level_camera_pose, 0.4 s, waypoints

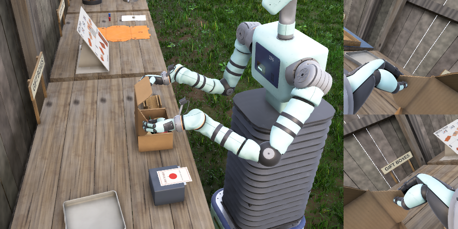R -136 832 1437, -57 24 -78, -81 0 59, 0, tips 13 32 103, 17 44 104, 4 44 106. L -92 830 1166, -78 25 58, 60 1 80, 0, tips 12 -35 103, 17 -46 105, 4 -47 106. Base. Camera 1008, 0 56 83, 100 -1 0
R466708609443524422419500559000t500500500i500500500m500500500 L477708541422525558560501580000t500500500i500500500m500500500 B500500500

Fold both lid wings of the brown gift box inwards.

R472708601427525437435500576000t500506498i500495499m500493497 L480708551411524538539500592000t502493498i500506498m500507497
